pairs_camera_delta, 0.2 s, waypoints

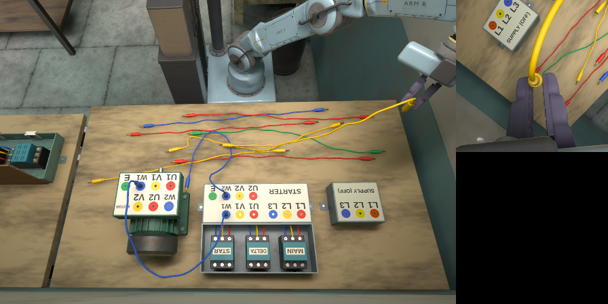R 367 -98 539, -29 69 67, -75 -60 29, 10. Base. Camera 779, -4 -40 -92

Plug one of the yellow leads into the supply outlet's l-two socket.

position x=-4 y=+30 z=+3 rotation rx=-3.5 ry=-4.1 rz=-3.5 grip=-10 | base forward=+0 left=+0 turn_left=+0.0
